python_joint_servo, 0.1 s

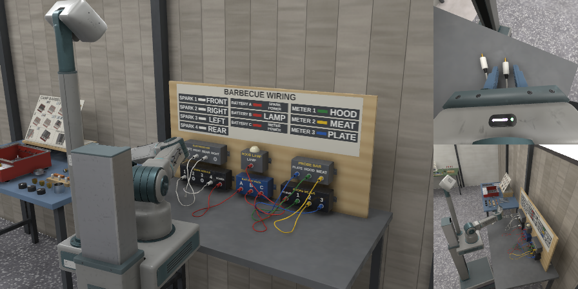R joints -11 88 70 66 -46 98 -129, 411 369 18, -63 -23 -74, -36 93 1, 32. Torso joints 555. Camera -1039 -737 773, 88 39 -27, 41 -91 -2
arm.servo_j([-0.187, 1.540, 1.219, 1.152, -0.809, 1.715, -2.259])
arm.gripper.move(0.032)
torso.move(0.555)

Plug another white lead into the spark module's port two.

arm.gripper.move(0.000)
